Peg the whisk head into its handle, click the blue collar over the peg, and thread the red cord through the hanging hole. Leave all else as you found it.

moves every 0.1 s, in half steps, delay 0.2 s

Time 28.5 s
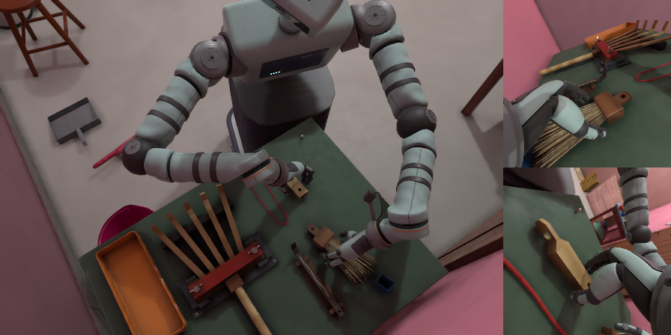C565 R518734343517596477579500562046t513510604i518568606m504569605e424701351 L540734303467590528566500575058t513496605i518426606m504425605e593709375

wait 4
Lt501488500i500512500m500512500
Lt502479500i501510501m499509502
Lt503474498i501516498m500516496
Lt502473496i501516497m500516496
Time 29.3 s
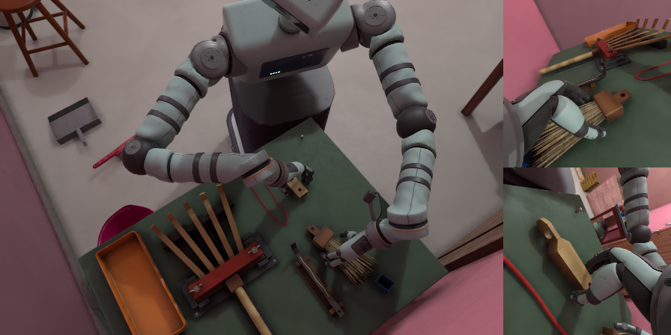C565 R519734343517596477579500562046t513510604i518568606m504569605e424701351 L540734303467590528566500575047t513491605i518431606m503431606e593709375

Lt501473495i501516497m500516496
Lt499473495i501516496
Lt497472495
Lt496472495i500516497m500513497
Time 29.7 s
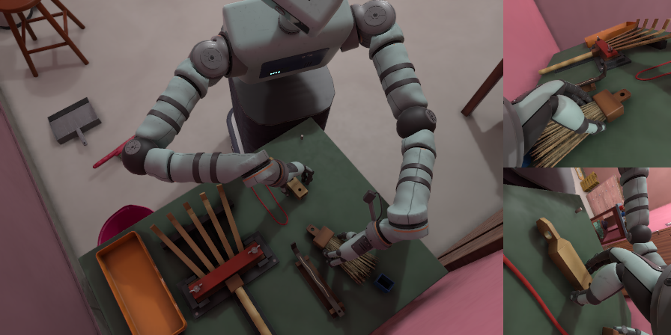C565 R519735343517596477579500562046t513510604i518568606m504569605e424701351 L540734303467590528566500575041t515488606i520436606m503433606e593709375

Lt497471494
hold
hold
Rt502514500i500488500m500489500
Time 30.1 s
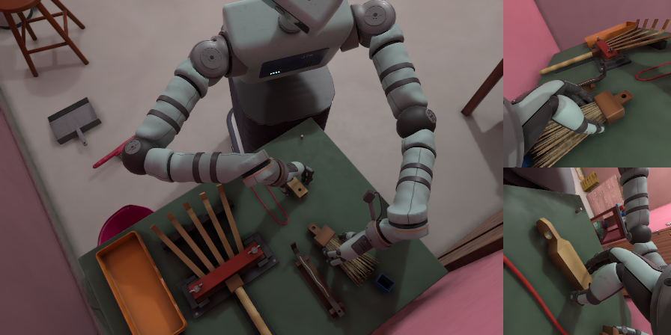C565 R518734343517596477579500562046t513510604i518568606m504569605e424701351 L540733303467590528566500575041t513489606i522438605m503434606e593709375

Rt502518500i501489500m499490501
Rt503527495i501484497m500485495
Rt504528491i500484495m500485494
Rt503528490m501485494
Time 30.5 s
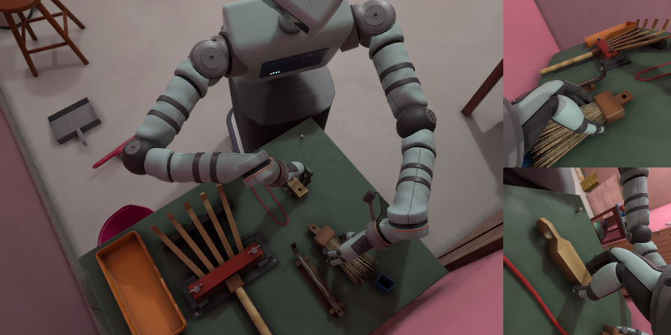C565 R518734343517596477579500562026t514522605i519560606m503560606e424701351 L540733303467590528566500575041t513489606i522438606m503434606e593709375

Rm501486494
Ri500484495m501486493
hold
Rt502529489m500486494
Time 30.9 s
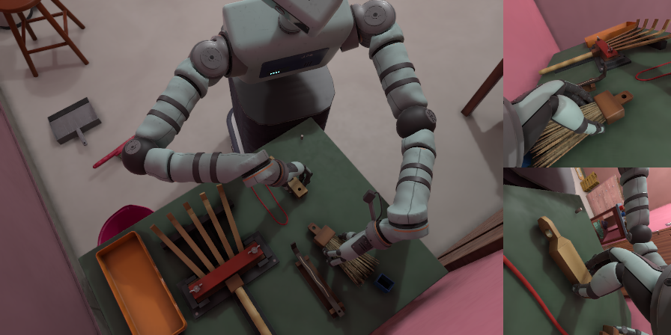C565 R519734343517596477579500562024t516521605i520558605m504558604e424701351 L540733303467590528566500575041t513489606i522438606m503434606e593709375

Ri498486496m500487495
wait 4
R501498501
hold
hold
R501480501500498500500 L500486517500502500500
R500466500500496500500 L496474534501504499500
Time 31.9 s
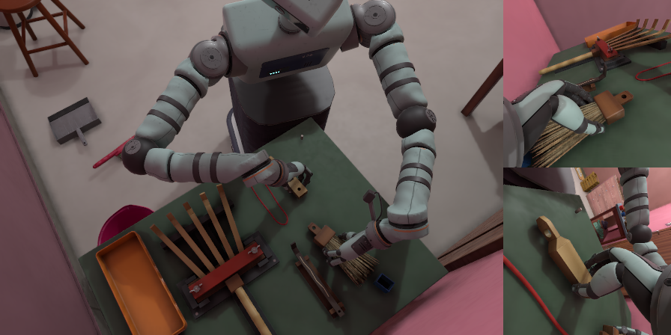C565 R519734343517596477579501562024t516521605i521558605m503558604e424701351 L540733303467590528566500575041t512489606i522438606m503434606e593709375

R497476497496490504500 L492480561503508497500
R496496496494484508500 L488496580503512494500
R497512497497488506500 L490512565504510496500
R499520499499496501500 L495518535
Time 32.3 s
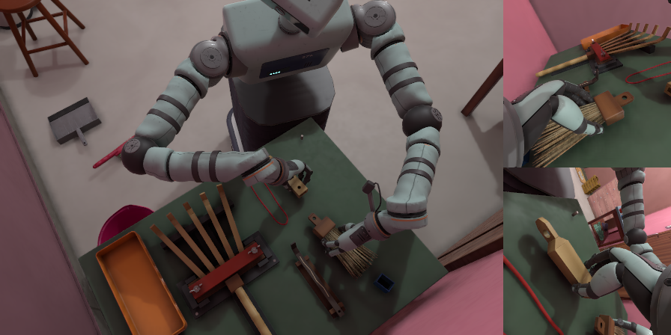C565 R518731342516596477575503566024t516521605i521558605m503558604e426698350 L539731312471591531569498572041t510489606i522438605m503433606e601712378

R500514500 L497512514
hold
R500498503
hold
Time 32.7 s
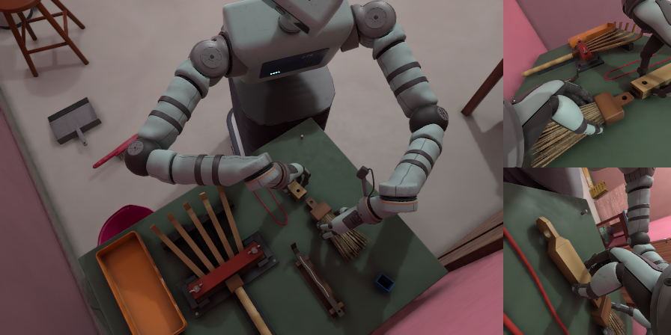C565 R518734341516596476572505569024t516521605i521558605m503558604e426700350 L538734319473590533571496570041t510489606i522438605m503433606e603714380

hold
hold
hold
R508496503499504501500
R517494503497508503500
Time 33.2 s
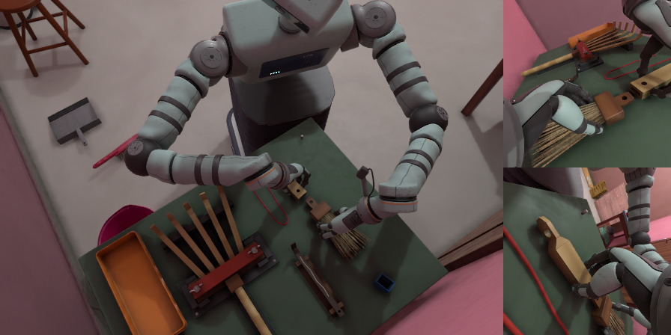C565 R518734341516596476572505569024t516521605i521558605m503558604e426700350 L538734319473590534571495570041t510489606i522438606m503433606e603714380

R516494502
R510496496
R506496494
R506496494
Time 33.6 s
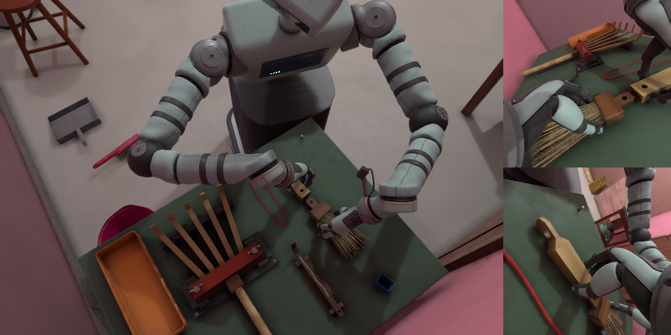C565 R520734341514596475575507566024t516521605i521558605m503558604e428700348 L538734319473590534571495570041t510489606i522438606m503433606e603714380

R506498494
R507498496
hold
hold
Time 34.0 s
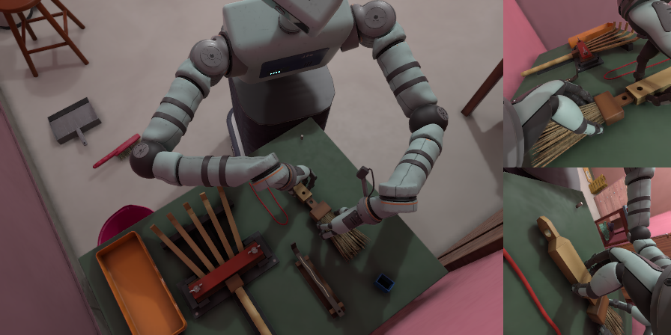C565 R521734339514596475575507566024t517521605i521558605m503557604e429700348 L538734319473590534571495570041t510489606i522438606m503433606e603714380

hold
R500496500
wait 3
R510496490
R519496479
R523496475
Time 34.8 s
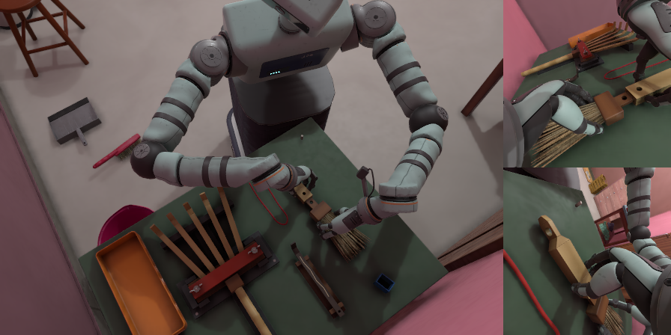C565 R522734338514596475575506566024t518521605i521558605m503557604e431700347 L538734319473590533571495570041t510489606i522438605m503433606e603714380

R525496474
R523496475
R522496476
R517496481
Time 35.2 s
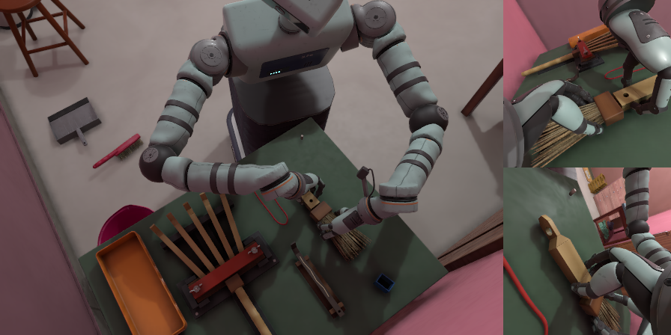C565 R527734333514596475575506566024t518521605i521558605m503557604e435701345 L538734319473590533571495570040t509489606i522438605m503433606e603714380

R510498485 L494502508500502500500
R497498497
R487498510
R488498508
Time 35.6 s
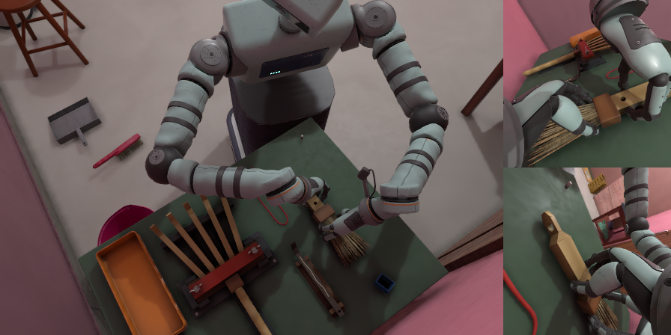C565 R529734332514596475574506567023t521523605i522560606m504558604e438701345 L539733318474591533571495570040t504487605i521438606m502431606e603713380

Lt505472495
R500498500
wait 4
Rt494489500i501512500m500511500
Rt493479499i501514500m500510500
Rt493477499i501515500m501510499
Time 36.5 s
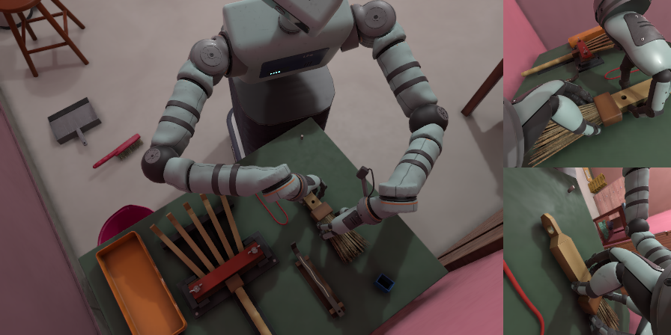C565 R527734333514596475575506566023t520523605i521560606m503558604e437701345 L538733319474591533571495570040t506487606i522438606m503432606e603714380

Rt496485498i499509499m500511499
Rt497496499i497500500m500505501
Rt498504500i497497500m500502502
Rt499505501i497496500m500498502
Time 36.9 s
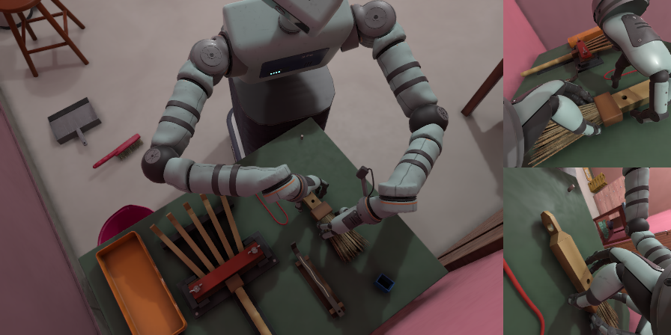C565 R527734333514596475575507566059t512502604i522575605m504572603e437701345 L538733319474590534572495570040t507488606i522438606m503432606e603714380

hold
Rt500503500m500499500
hold
hold
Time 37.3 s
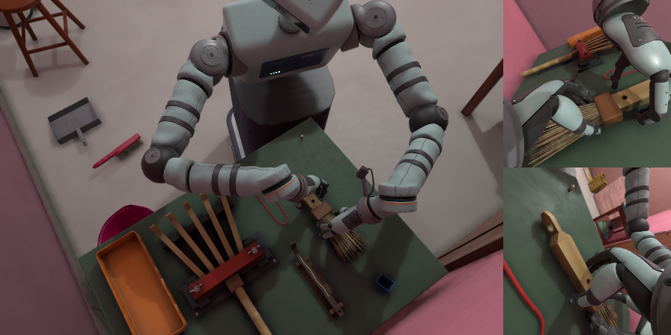C565 R527734333514596475575507566050t511508604i518571605m503571605e437701345 L538733319474590534572495570040t507488606i522438606m503432606e603714380

hold
R500474503
R500450503
R500446503
R501456501
R501474501
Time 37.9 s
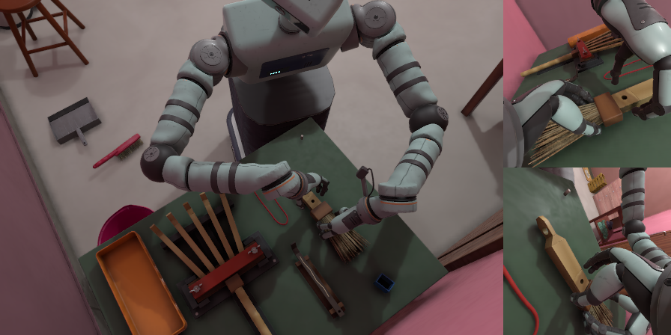C565 R527727333514596475575507566050t511508604i518571605m503571605e437696345 L538733319474590534572495570040t507488606i522438606m503432606e603714380

hold
hold
hold
R500496503t499499500i499500500m500499500
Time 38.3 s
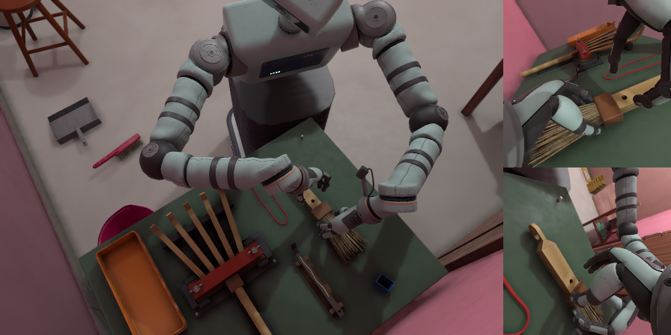C565 R527723333514596475575507566050t511508604i518571605m503571605e437695345 L538733319474590534572495570040t507488606i523438606m503432606e603714380

Rt500495501i499505501m500491498
Rt501489501i497512501m501473482
Rt502484500i496515499m501468467
Rt502486498i496511497m501477463
Ri498506498m500491475
Ri499503499m501498489
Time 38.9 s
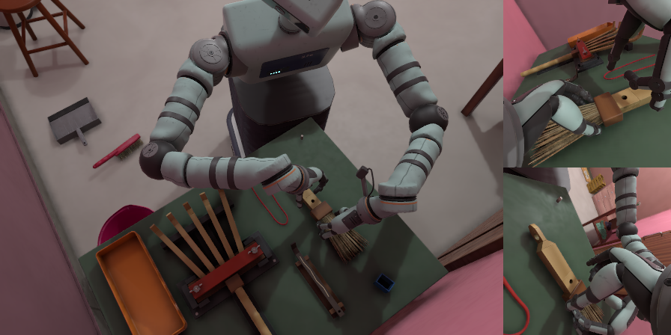C565 R527723333514596475575507566057t512493604i514586605m504538575e437695345 L538733319474590534572495570040t507488606i523438606m503432606e603714380

Rm501500496
hold
hold
R501490501t500508501i499497501m500500499 L500490503
R500484506t500511498i499492501 L501480504499498501500
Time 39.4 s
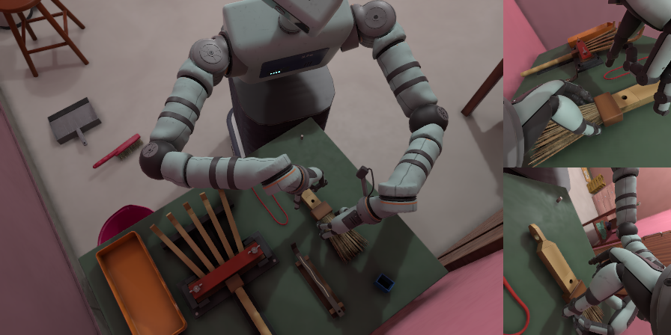C565 R527723333514596475575507566061t513490603i513589604m506537563e437695345 L538733319474590534572495570040t507488606i523438606m503432606e603714380

R498488516501502501500t500515492i500488496 L508476509499490501500
R499496525504504502500t500513487i500488491 L515480516500480500500
R499502534506506503500t500510489i500489487 L522488520500472500500
R499504540506506503500t501511493i501491490 L525496523500468500500
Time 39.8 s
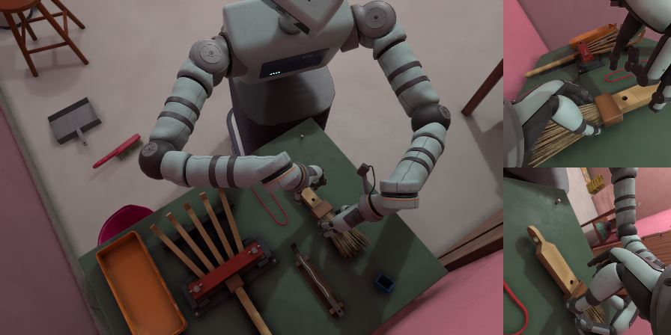C565 R527721335513596476575506565041t513504599i513577603m506537562e437693345 L539730320472591532568495573040t507488606i522438606m503432606e607713381

R499504545507506502500t501510498i501490495 L526498525500464503500
R499506548508508503500t501511499i501490498 L526498525500464503500
R497506549508508503500t501509500i501489500e494490503 L526496525501464501500
R497504549508508503500t500501499i501497499e496492501 L526496525500464500500
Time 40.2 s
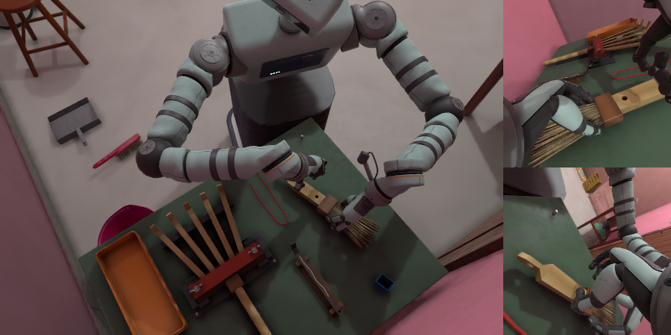C565 R527722342511597479578505562024t514515591i513566592m506537562e436693345 L544730324465590524550496587040t507488606i522438606m503432606e616714387

R497504552510508504500t499494500i500499500 L526498525500464500500
R497506552510508504500t499497500i500497500 L526498525501464501500
R499506551508508503500t500501500 L526498525501464501500
R499506551508508503500t501504500 L525498526501464499500
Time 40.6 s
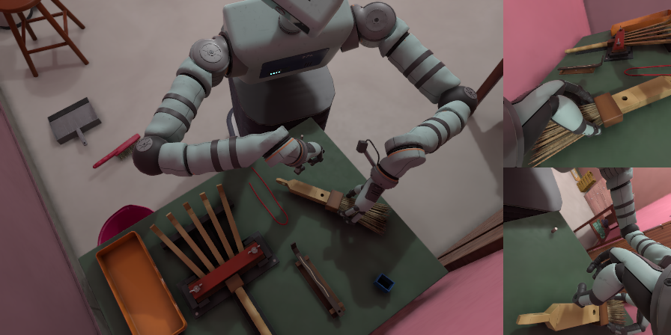C565 R526724353507599485582503557016t514519590i514559591m506537562e434691346 L549730328459590513523496597040t507488606i522438606m503432606e625713394

R499504551508508503500t501505500 L525496526501464499500
R496504551508508503500t500502499i500497499 L525496523500464500500
R496506548508508503500t501507497i502492496m500500498 L524498522500466500500
R498504544508506503500t500502500i500501500m499500500 L521498522501468501500
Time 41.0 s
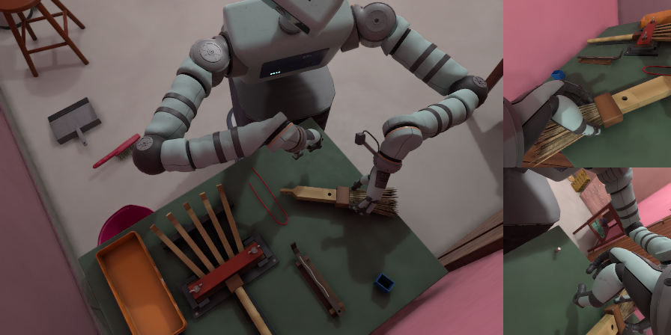C565 R526726366503600491586502551011t514522591i514555591m506537562e435690346 L556730334457590500492496600040t507488606i522439606m503432606e632709401

R499504540507506502500t500503499i500498499m500500499 L518498519501472501500
R498504535507506502500t500499501i499504502m500500501 L515498516500478500500
R498502530t500499501 L508504512500486500500
R499500525504502502500 L504512507500492500500
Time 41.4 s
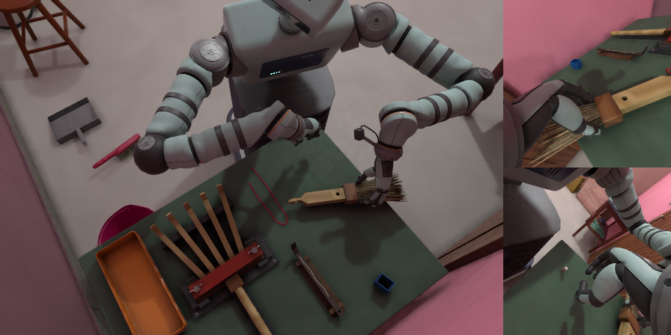C565 R526728374501600496588501547007t514525590i515552590m505537561e436690345 L560730337457590491471496596040t507488606i522439606m503432606e634707403

R500500520504504502500 L501516504
R498500513 L500512503
R498498507i500501500 L499506501
L499502501501500499500
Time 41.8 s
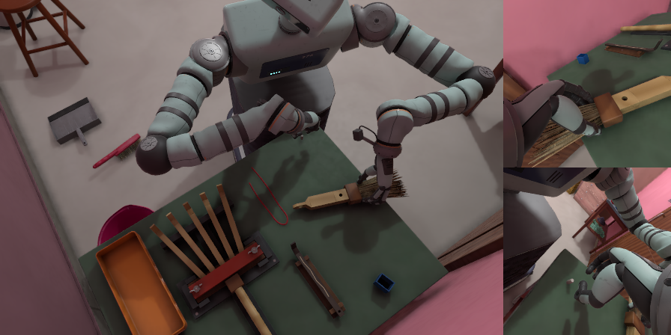C565 R526728380500600500590500545008t514525590i515554591m505537562e437689345 L562733338458590488464496593040t507488606i522439606m503432606e635707404

hold
hold
L497502503
hold
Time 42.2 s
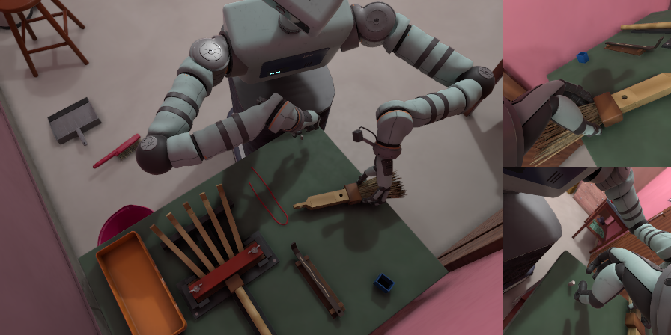C565 R525728380500600500590500544009t514524591i515555591m505537562e437689345 L562733338458590488464495593040t507488606i522439606m503432606e635708404

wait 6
R497510503
R497524503
R499528501
R499524501
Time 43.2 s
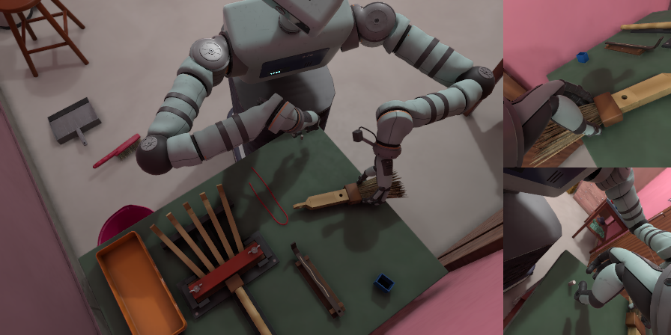C565 R525730381500600500590500544009t514524591i515555591m505537562e437690345 L562733338458590488464495593040t507488606i522439606m503432606e635708404

R499522501
R499518501
R500510503
hold
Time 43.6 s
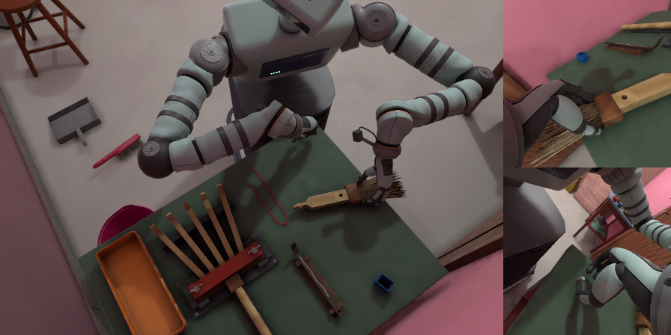C565 R525736380500600500590500544009t514524591i515555591m505537562e436695345 L562733338458590488464495593040t507488606i522439606m503432606e635708404

hold
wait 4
R500496500t500505500i500495500
hold
hold
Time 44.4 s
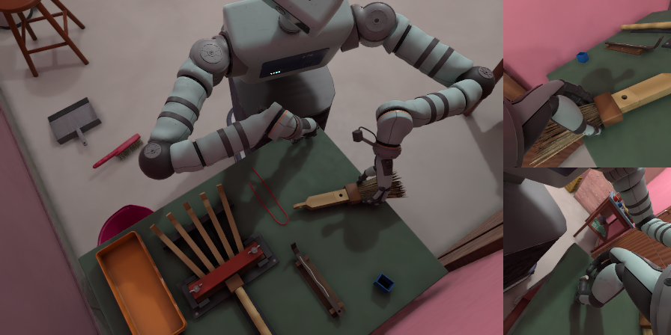C565 R525737381500600500590500544009t514524591i515555591m505537562e437696345 L562733338458590488464495593040t507488606i522439606m503432606e635708404

R500496503i500495500
Ri500495500
Rt500501500
Rt500503500i500495500
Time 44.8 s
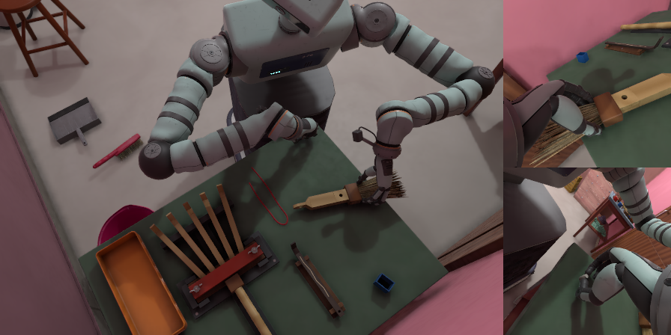C565 R525737381500600500590500544001t514529591i515549592m505537562e437695345 L562733338458590488464495593040t507488606i522439606m503432606e635708404

Rt500499500i500499500
Rt501501498i501498498
Rt501503497i501497497m500500497
hold
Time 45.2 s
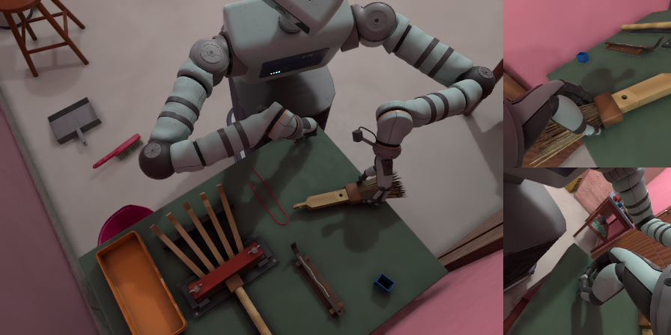C565 R525737381500600500590500544000t514529591i515546592m505537562e437695345 L562733338458590488464495593040t507488606i522439606m503432606e635708404

R500494500t500504499i500497499
R500478500m500500497
R502460496500504500500
R515458469500518500500i501496499m500500497
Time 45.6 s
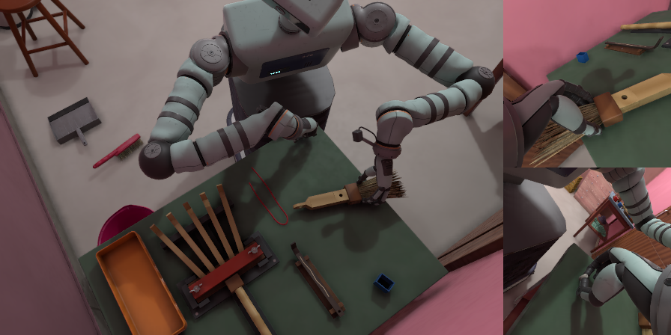C565 R525737380500600500590500544000t515530590i516545591m505537559e437695345 L562733338458590488464495593040t507488606i522439606m503432606e635708404

R531464440499534499500t501504498i501496498m500500497
R540476420499546499500
R544486408497554497500t501505498i501495498m500500498 L499502501
R546490403497556497500m500501498
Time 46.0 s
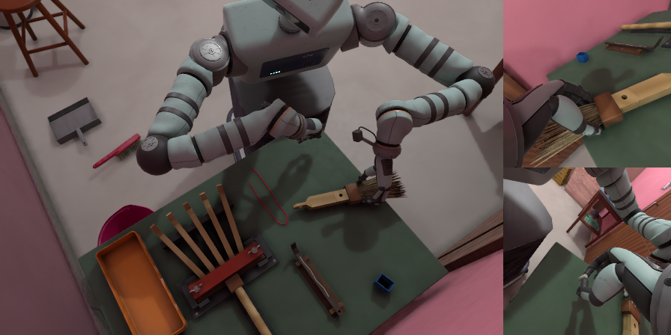C565 R530728371500600500596500527000t515530590i516545591m505537555e438688345 L562733338458590488464495593040t507488606i522439606m503432606e635708404

R547490405497556497500
R546490406496554496500i500495497
R543492412496552496500
R536496427496544496500
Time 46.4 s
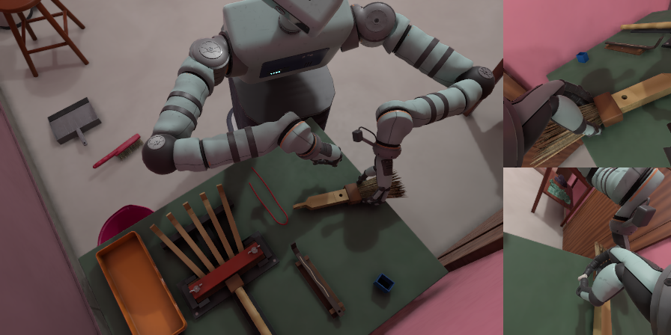C565 R540726350501600499599499486000t515530590i517545592m505538553e445686343 L562733338458590488464495593040t507488606i522439606m503432606e635708404

R527500447497532497500
R515510469499518499500
R504518490497508500500
R500512500
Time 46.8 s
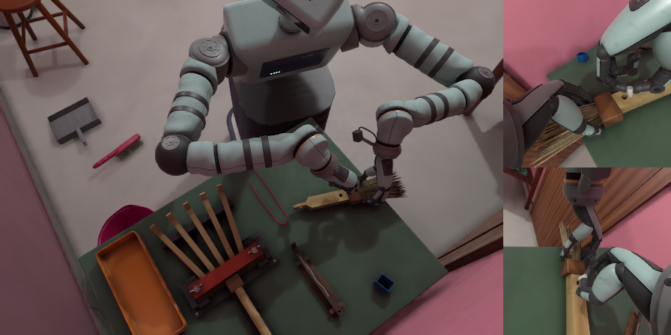C565 R547726335502600497591497458000t515530590i516545592m505538553e451685342 L562733338458590488464495593040t507488606i523439606m503432606e635708404

R499502501499500499500
hold
hold
hold
